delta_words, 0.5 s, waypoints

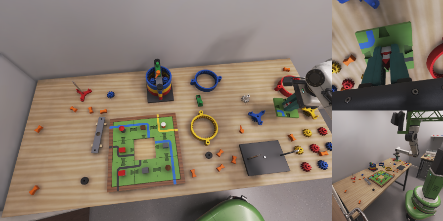R 471 565 282, 0 100 1, 8 -1 100, 14. Base. Head -30 65. Camera 646, 0 91 42, 100 0 0

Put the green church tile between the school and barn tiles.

R left 102 up 14 near 5 ccw 33 close 6 E500499
